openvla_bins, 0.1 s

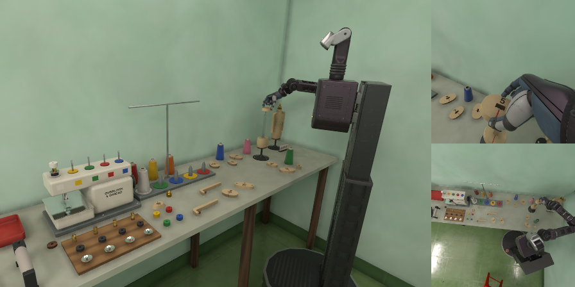R 323 -227 1681, -40 92 -4, -69 -27 67, 30, tips 13 9 104, 13 66 105, 5 38 53, -8 35 47, -18 35 43. Base. Camera 625, 5 -95 -30

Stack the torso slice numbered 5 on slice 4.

128 132 133 128 128 128 45 128 128 128 128 128 128 128 128 128 128 128 128 128 128 128 128 128 128
